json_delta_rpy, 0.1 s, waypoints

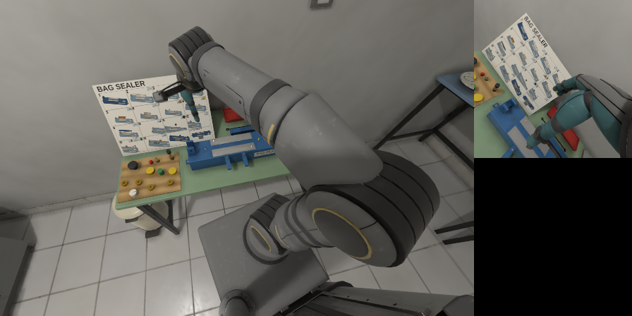R 414 75 1130, 0 0 -100, 100 0 0, 81, tips 13 -10 103, 18 89 104, 3 90 105. Base. Head -25 57. Camera 2 128 1480, 49 -23 -84, -42 -91 0

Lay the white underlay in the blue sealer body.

{"arm": {"position": {"x": 0.1, "y": -0.3, "z": 0.0}, "rotation": {"roll": 0.0, "pitch": 0.1, "yaw": 0.0}}, "base": {"forward": 2.5, "left": -62.0, "turn_left": 4.2}}
